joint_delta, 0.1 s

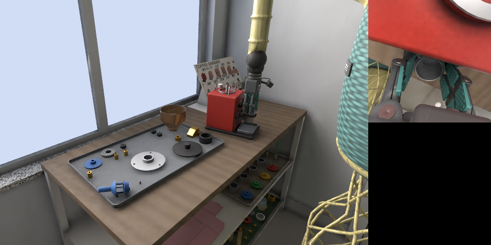R joints 132 25 -22 127 18 0 -47, 465 -482 906, -1 -1 -100, -6 -100 1, 57. Torso joints 786. Base. Camera 301 628 1327, 38 -83 -42, -91 -42 1

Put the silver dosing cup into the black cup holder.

R494504503498499504500490
